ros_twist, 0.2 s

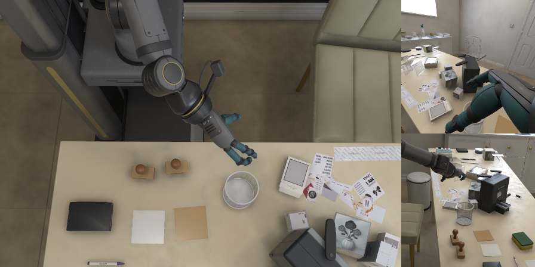R 326 -345 247, 63 15 -76, 28 -96 3, 79, tips 12 -7 104, 18 83 106, 3 87 105. Camera 242 -578 958, -1 32 -95, 100 1 -1

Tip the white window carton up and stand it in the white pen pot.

twist: {linear: {x: 0.170, y: -0.048, z: -0.128}, angular: {x: -0.10, y: 0.24, z: 0.65}}
gripper: {position: 0.079}
thumb: {thumb_x: 0.000, thumb_y: 0.000, thumb_z: 0.000}
index: {index_x: 0.000, index_y: 0.000, index_z: 0.000}
middle: {middle_x: 0.000, middle_y: 0.000, middle_z: 0.000}
